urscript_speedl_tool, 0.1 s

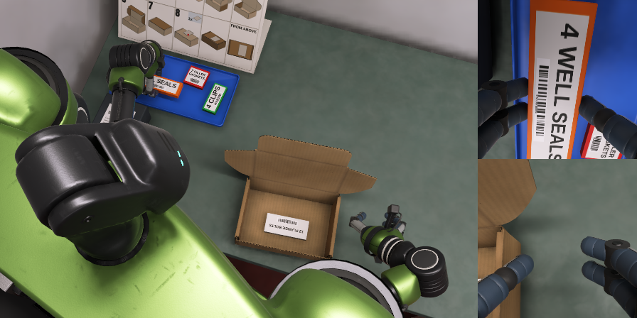R 317 1216 310, 11 79 61, 98 1 -19, 40, tips 0 -29 145, 12 28 147, -12 28 147. L -229 1297 720, 0 100 1, 32 -1 95, 37, tips 0 25 144, 12 -29 146, -12 -29 146. Base. Camera 2218, 0 94 35, 100 0 0

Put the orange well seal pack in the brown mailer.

speedl(in_tool([0.000, 0.000, 0.000, 0.00, 0.00, 0.00]), a=5) # right
rq_move(175) # right
set_thumb([0.000, 0.000, 0.000]) # right
set_index([0.000, 0.000, 0.000]) # right
set_middle([0.000, 0.000, 0.000]) # right
speedl(in_tool([-0.095, -0.046, -0.104, -0.06, 0.89, 1.48]), a=5) # left
rq_move(211) # left
set_thumb([0.000, 0.000, 0.000]) # left
set_index([0.000, 0.000, 0.000]) # left
set_middle([0.000, 0.000, 0.000]) # left
set_base([0.000, 0.000, 0.00])
